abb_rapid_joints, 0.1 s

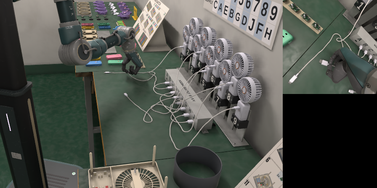R joints -16 13 24 102 10 -80 44, 315 -366 825, -15 37 -91, 44 -81 -40, 0, tips 18 38 106, 19 53 107, 6 44 71, -10 41 63, -22 39 57. Torso joints 877. Base. Camera -937 -695 1470, 85 17 -51, 22 -97 4
MoveAbsJ [-16.3,12.6,23.5,102.3,10.1,-80.5,43.9], vmax, fine, tool0;
g_MoveTo 0.0;
Set_thumb [17.8,38.5,105.7];
Set_index [19.3,53.2,107.3];
Set_middle [6.3,43.5,70.9];
Set_ring [-9.7,40.5,62.9];
Set_little [-21.5,39.4,57.1];
Set_torso [876.6];
Set_base [0.0,0.0,0.0];

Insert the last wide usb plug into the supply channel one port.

MoveAbsJ [-15.0,12.4,25.7,100.9,6.4,-83.1,60.3], vmax, fine, tool0;
Set_thumb [18.6,42.2,104.3];
Set_index [19.8,50.1,105.6];
Set_middle [6.2,43.5,70.3];
Set_ring [-9.7,40.6,63.1];
Set_little [-21.3,39.4,57.3];
Set_base [0.0,0.1,0.0];
